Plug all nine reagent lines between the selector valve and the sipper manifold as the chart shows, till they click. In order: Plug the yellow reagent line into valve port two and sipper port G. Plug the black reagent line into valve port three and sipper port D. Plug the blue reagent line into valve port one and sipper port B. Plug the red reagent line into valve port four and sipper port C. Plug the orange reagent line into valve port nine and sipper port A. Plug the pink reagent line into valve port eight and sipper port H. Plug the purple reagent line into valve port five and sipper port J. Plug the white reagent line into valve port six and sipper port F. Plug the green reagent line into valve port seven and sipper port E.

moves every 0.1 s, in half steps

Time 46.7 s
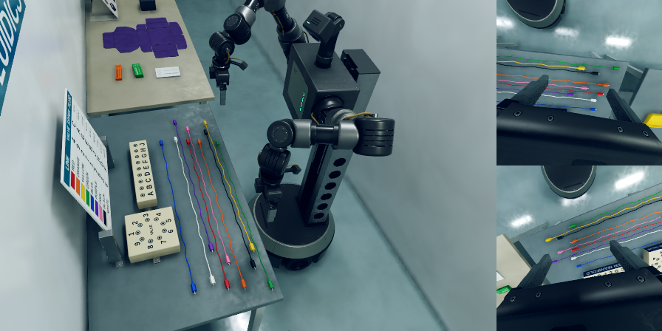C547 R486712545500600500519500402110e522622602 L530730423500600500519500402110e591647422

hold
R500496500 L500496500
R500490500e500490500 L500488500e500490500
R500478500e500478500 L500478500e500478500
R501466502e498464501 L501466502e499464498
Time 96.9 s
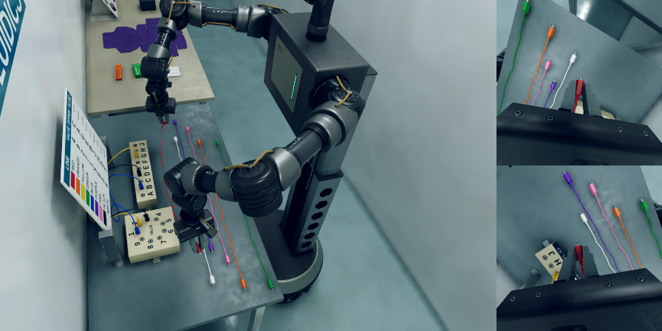C547 R424744538501599515600500496015e440643574 L476744391508599488416500445015e515647373

R390406442459542504500 L389408518533468523500e510462493
R387418445461542507500 L388418517531468524500e503474498
R382434445462544512500 L385432516530468526500e498484501
R379442440461544514500 L383442517529466528500
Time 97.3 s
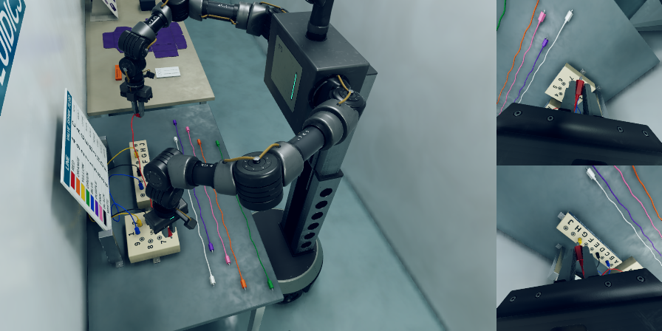C547 R402729526496599489595500468015e441637579 L453729394492599508430500429015e515641373

R387456427463544516500 L381456528526466531500
R400466408465544519500 L380466544524466532500
R434486380468540520500 L390484573522470531500
R468504362470532520500 L405502595519476531500
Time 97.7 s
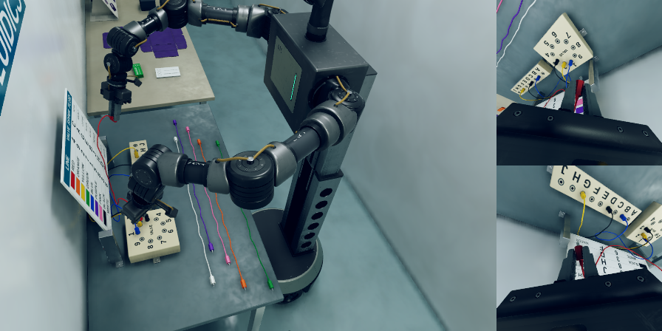C547 R386723508480593470582500443015e440641574 L431723404470593520447501415015e512644376

R507524355475524520500e496544449 L431522611517482527500
R534540360479516519500 L451540616514486524500
R556562381481510518500 L480562608514490524500e497568509
R572582407479508519500 L502582598513494525500
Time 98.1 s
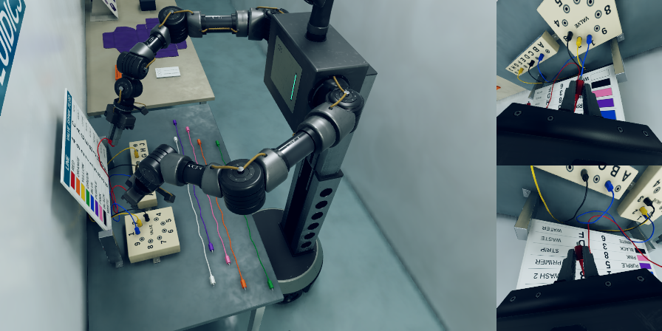C547 R392732483465585460576500435015e440651564 L423731425453585525454501411015e508655380

R580604443478504520500 L526602577514498527500
R579614474478502520500e514602534 L541614556514500527500
R568616500479500519500e520600542 L547616533513500525500
R556606507480500516500e523594537 L544606521510500522500
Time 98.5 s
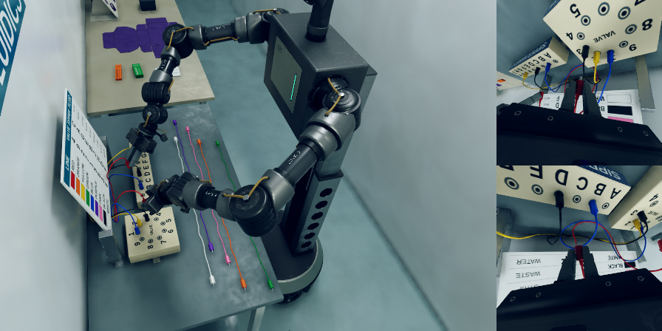C547 R405752478454573450575501433015e443669568 L429752434440574531455501411015e516674378

R541590510485500513500 L534588511508500519500
R531576510488498511500 L526574506509500516500
R520556508491498508500 L519554504506500513500e527542503
R515540507493500507500 L513540501504500509500e516530506
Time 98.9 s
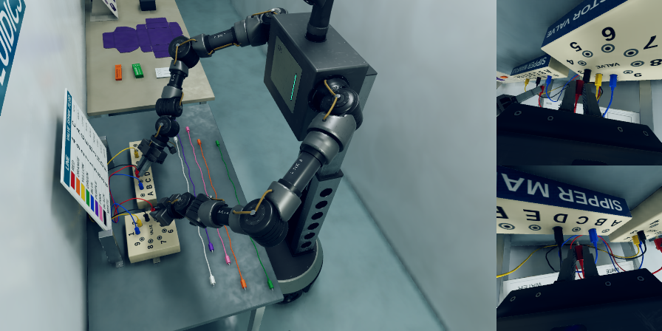C547 R410765479450566444575500434015e447683573 L433765435433566534455500411015e523687378

R508522504 L508524502
R507516503497500502500 L506516501501500502500
L503506501
hold
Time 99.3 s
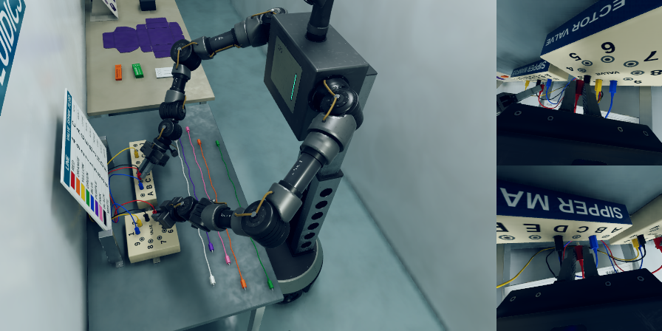C547 R411768480449564443575500434015e449686573 L434768436432565535455500411015e524690379

L501500502
hold
hold
hold
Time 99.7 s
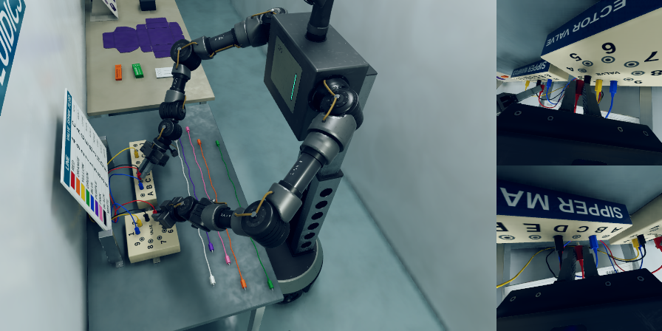C547 R411768480449564443575500434015e449686573 L434768436432565535455500411015e524690379

hold
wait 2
R500506500 L500506500
R500512500 L500514500
R500518500 L501518502
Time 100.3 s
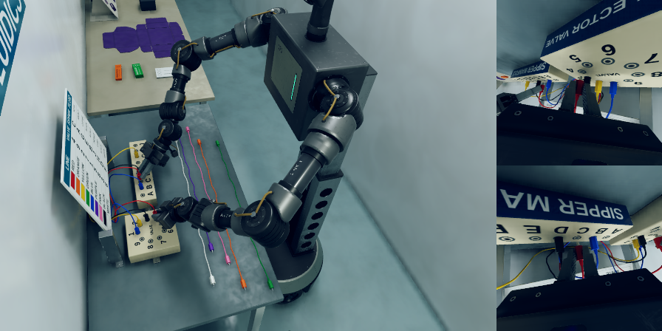C547 R411769480449564443575500434015e449687573 L434769436432565535455501411015e524691379

R500518500 L500518500498500501500
R502520499 L502518499
R501522502 L503522501
R500528500 L500528500
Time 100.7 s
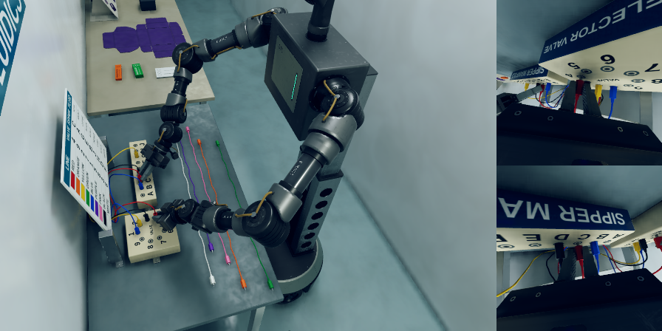C547 R411772480449563442575500433015e450689572 L434772436431564534455499411015e525693380

R500532500e505512487 L500532500
R500536500 L500534500
R500538500 L500538500
hold
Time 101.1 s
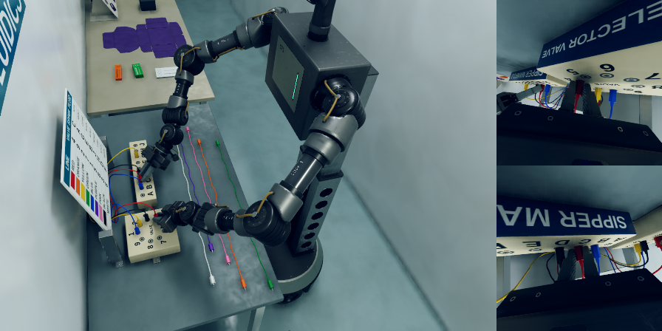C547 R411773480447562442574500433015e451691571 L434773436430562535455499411015e525695382

L500528500
R500520500 L500518500
R501508502 L500508500
R501502502 L500500500
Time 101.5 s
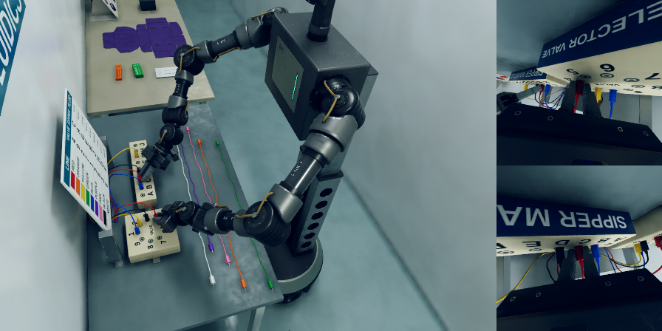C547 R411773480448562442574500433015e451691571 L434773436430563535455499411015e525694381

R501496502 L500496500
R501494502 L500494500
L502494499500500500500
hold
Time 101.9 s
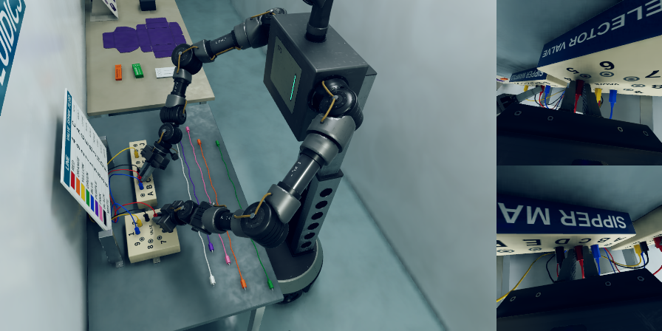C547 R411773480449564443575500434015e450690572 L434773436432565535455500411015e525694381

hold
R501498502 L502498499
R501500502501500502510 L502500499500500500510
R501502502501500502509 L502502499500500500509
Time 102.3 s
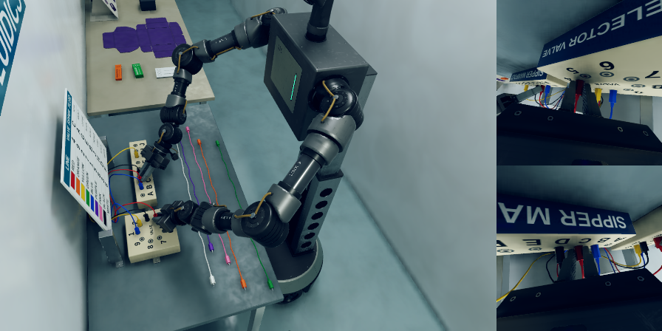C547 R411773480449564443575500434015e450690571 L434773436432565535454500411015e525694381

hold
hold
L501500502
hold
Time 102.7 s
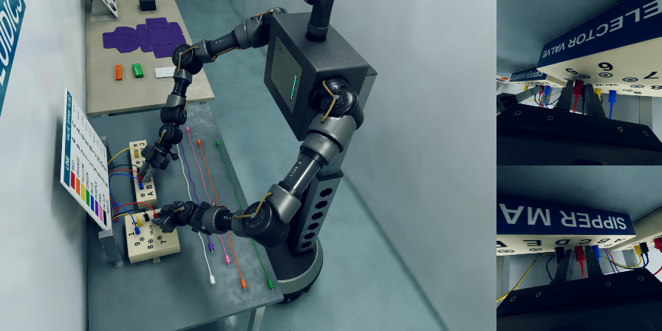C547 R411773480449564443575501434024e450690571 L434773436432565535455500411024e525694381

hold
hold
R500496500 L500498500
R505480504501502497500 L506482498499498498500
R511460512505502494500e483460517 L515460494495498493500e500462476
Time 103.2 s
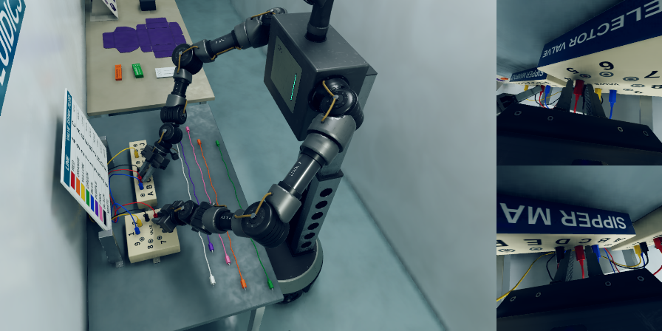C547 R411773480449565443575500433024e450689572 L434773436432565535455500411024e525693380

R523430526514498488500e472430529 L530430484491500484500e499430460
R534414539521494481500e467408533 L547412473486504476500e496406452
R543410555531486474500e468392534 L564410459481512465500e493388451
R549422568537478469500e471388522 L577422449476518458500
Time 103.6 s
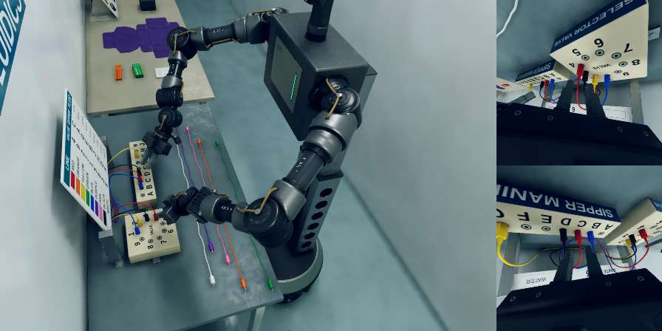C547 R417758487459576450577500436024e444673578 L443758431443576530453500412024e525677372

R549442578542470469500 L581442442474524455500
R549460578544466469500 L583460440472526456500
R549478578547466473500 L582478439470526457500
R549488575546464475500 L582490439467526459500
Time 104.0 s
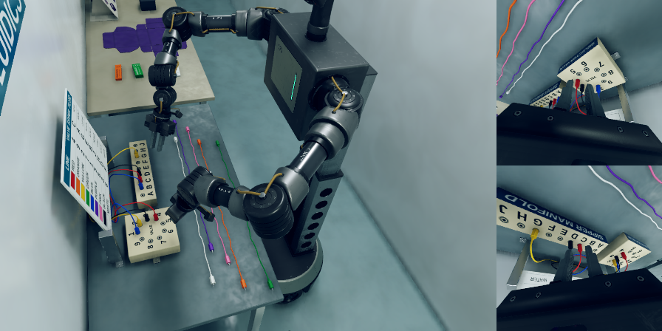C547 R426749502483593468589501454024e441656579 L458749420471593522439500421024e523660368

R549500575547464480500 L583500440466528461500
R551508577548464482500e495462450 L586508441464528462500
R553518577547464484500 L586518441463528465500
R554528579550464488500 L587528440463528467500e467490525
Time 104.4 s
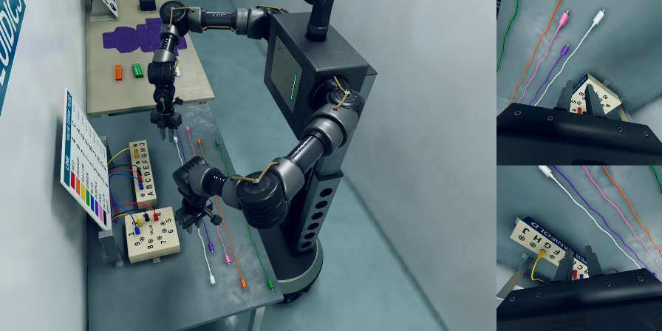C547 R435750516498600495597501476024e440649572 L474750409496600503426499433024e518654371

R557540582551462489500 L591540438461528468500e466504528
R557548582551462494500 L592548436460528470500e461506534
R559560586551464496500 L596560434458528471500e458516538
R562570586549464500500 L596568434457528473500e461536542
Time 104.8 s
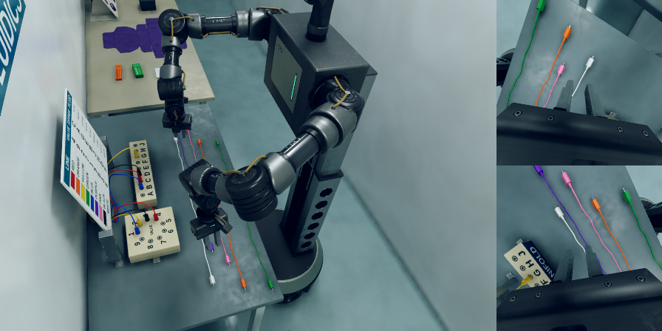C547 R446758532500596528600500500024e441653559 L491759397514596477415500448024e511655376

R560576587548466503500 L595574437457526476500
R557574580545468505500 L588574441460524481500
R549566568538472506500 L578568451465520485500
R539552553529478507500 L560554461472516490500
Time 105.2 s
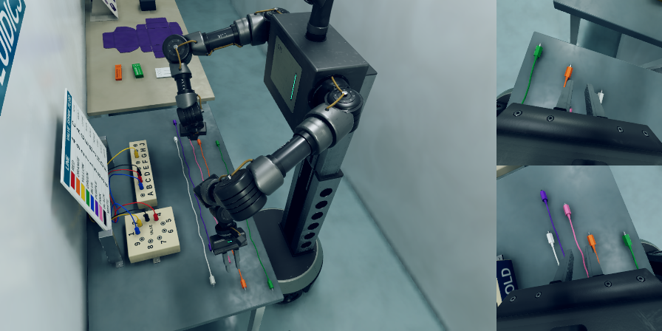C547 R456773547488584553598500522024e446669545 L508772386520584450407500462024e507668384

R527538540521486505500e528546452 L542540473478512493500
R520530530515490504500e523524452 L531528481484508494500
R510516518509494503500 L519518489491506497500
R510510510506496501500 L512510492
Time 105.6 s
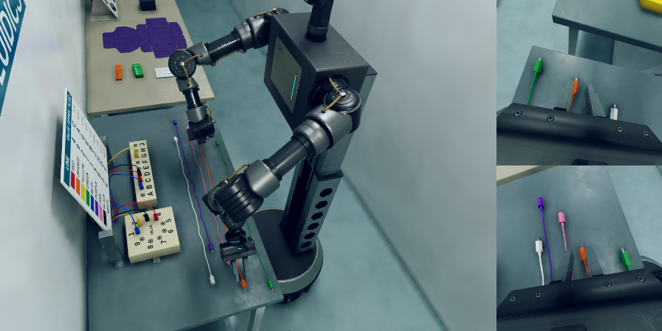C547 R460779554481577561596500530024e451676537 L515779382520577440405500468024e506677389

L505506497
L502502499
hold
hold
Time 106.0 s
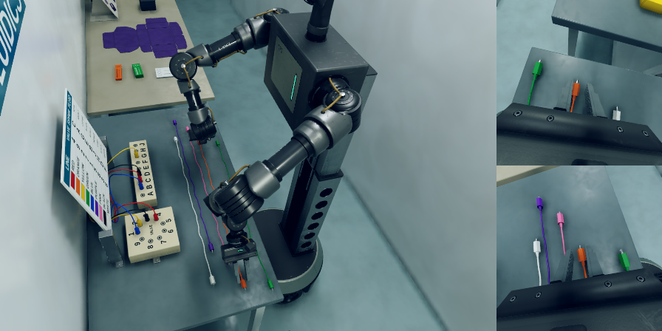C547 R461779554481577561595500530024e451677537 L516779381520577439405500469024e506678389

R501518502 L503516501499500498500
R502536503 L506532501
R502542503 L507540503
R498532501 L502532503
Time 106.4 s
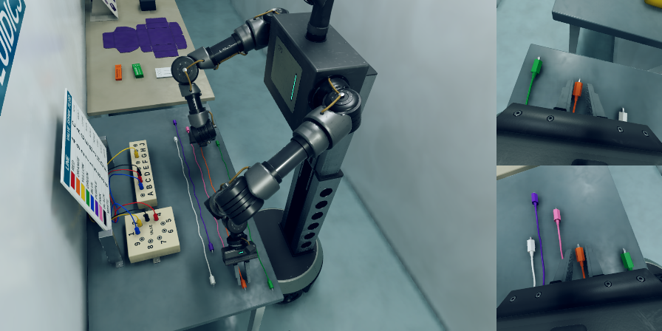C547 R461784555481577561595500530024e453681537 L517784381520576439405500469024e507682390

R498518501 L500518500
R500508500
L500500500
R502500499500500500477 L500500500500500500477
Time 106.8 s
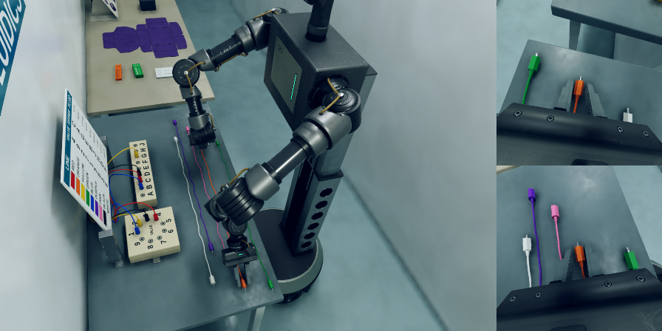C547 R461787555481577561595500530024e454683537 L517787381520576439405500469024e507683391

hold
hold
hold
hold
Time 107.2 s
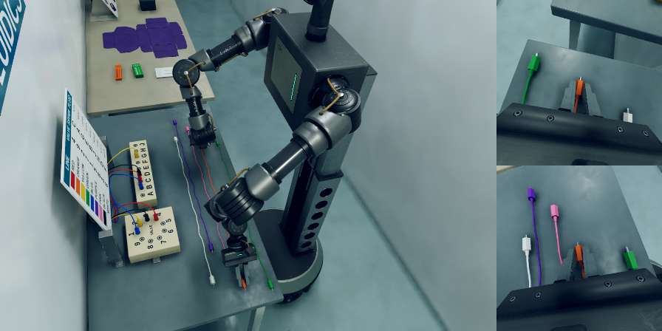C547 R461787555481577561595500530015e454683537 L517787381520576439405501469015e507684391

hold
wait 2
R494482495494502499500 L493482505507498503500
R486460487486504497500 L481460508513496505500e501450470
R474428477474510494500 L465428512523492509500e509408443
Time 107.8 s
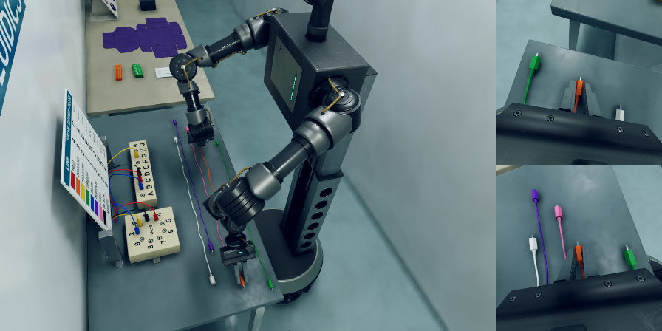C547 R459782553483580557596501529015e451679539 L514782382519580443405500468015e507679388

R466404468466516489500 L451404517532488512500e525384427
R453386460462520490500 L435386518539484514500
R443380452458524492500 L423378519540482516500
R434386446457528493500e475392619 L413384514539480517500
